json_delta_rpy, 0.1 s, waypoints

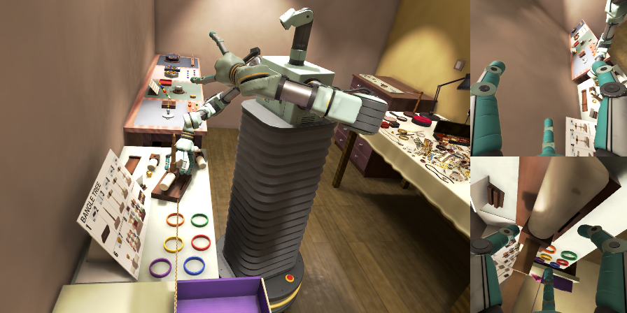R 454 -155 106, 36 41 -84, -77 64 -2, 104, tips 0 -60 147, 52 30 147, -52 30 147. L 445 120 668, 1 -100 -7, -92 2 -40, 142, tips 0 82 147, 71 -41 147, -71 -41 147. Base. Camera 852 984 890, -45 -74 -49, -88 46 11

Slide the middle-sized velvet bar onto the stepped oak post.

{"right": {"position": {"x": -9.0, "y": -10.3, "z": 21.8}, "grip": 0.74, "thumb": {"thumb_x": 0.0, "thumb_y": -0.3, "thumb_z": 0.0}, "index": {"index_x": 0.2, "index_y": -0.2, "index_z": -0.6}, "middle": {"middle_x": -0.5, "middle_y": 0.5, "middle_z": -0.7}}, "left": {"position": {"x": -0.3, "y": -0.4, "z": 0.2}}, "base": {"forward": 0.1, "left": 0.6, "turn_left": 0.0}}
